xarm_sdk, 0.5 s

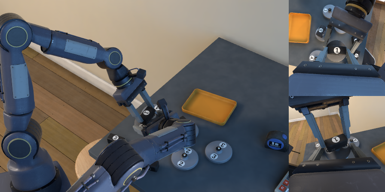R 459 260 968, -37 79 -48, 90 43 1, 89. L 452 268 1005, 35 -34 -87, -70 -72 0, 59. Camera 357 -824 2162, 7 71 -70, 97 -20 -11
right.set_servo_cartesian([458.5, 259.7, 967.7, 178.7, -61.2, 116.4])
right.set_gripper_position(690)
left.set_servo_cartesian([452.2, 267.9, 1004.9, 179.9, -29.5, -44.2])
left.set_gripper_position(458)

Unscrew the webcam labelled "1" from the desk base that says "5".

right.set_servo_cartesian([458.6, 259.6, 969.0, 179.8, -61.3, 115.2])
right.set_gripper_position(564)
left.set_servo_cartesian([451.3, 265.9, 1005.1, 179.9, -29.7, -8.0])
left.set_gripper_position(365)
